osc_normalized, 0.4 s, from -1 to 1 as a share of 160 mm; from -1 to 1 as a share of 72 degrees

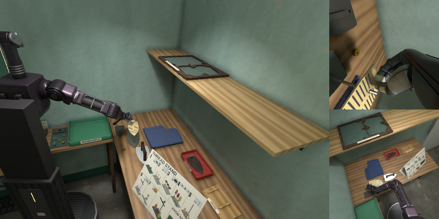R 445 -508 138, 12 -71 -70, 98 18 -2, 9, tips 13 27 104, 20 49 106, 5 49 105, -9 36 47, -18 35 43. Base. Camera -844 -678 1048, 85 -7 -51, -3 -100 8

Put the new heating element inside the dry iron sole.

[0.001, 0.003, -0.047, -0.010, -0.018, -0.007, 1.00, -0.010, -0.001, 0.000, 0.000, 0.000, 0.000, 0.000, 0.000, 0.000, 0.000, 0.000, 0.000, 0.000, 0.000, 0.000, 0.000, 0.000, 0.000]
